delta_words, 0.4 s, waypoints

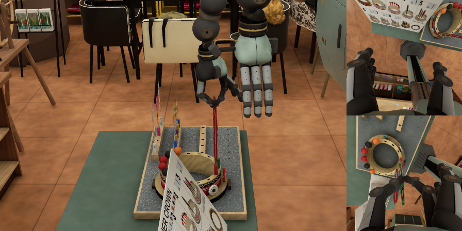R 94 638 1344, 10 100 3, 93 -10 34, 0, tips 0 -8 144, 23 77 146, 0 5 146, -23 78 145. L 155 469 1012, 0 100 0, -5 0 100, 126, tips 0 76 145, 23 -74 147, 0 -74 147, -23 -74 147. Base. Camera 1727, -2 45 89, 100 5 0

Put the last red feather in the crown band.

R right 1 down 2t500522488i500501499m500466476r500500500 L right 0 B500500500
